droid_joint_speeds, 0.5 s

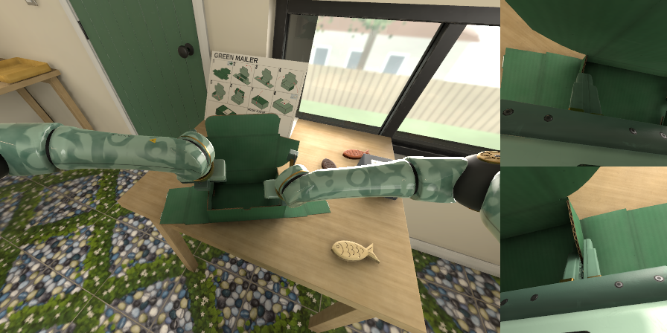R joints 89 29 -105 107 59 -83 114, 554 -90 22, 58 4 -81, 7 -100 0, 3. L joints 101 32 -105 111 81 -88 116, 545 119 77, 46 2 -89, 5 -100 0, 0. Torso joints 250. Base. Head 0 46. Camera 183 0 506, 70 0 -72, 0 -100 0

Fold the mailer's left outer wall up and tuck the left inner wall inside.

[0.00, 0.00, 0.00, 0.01, 0.00, -0.01, 0.01, 1.00, 0.10, 0.24, 0.08, 0.11, 0.34, 0.04, -0.22, 1.00, 0.000, 0.000, 0.000, 0.000, 0.00, 0.00]
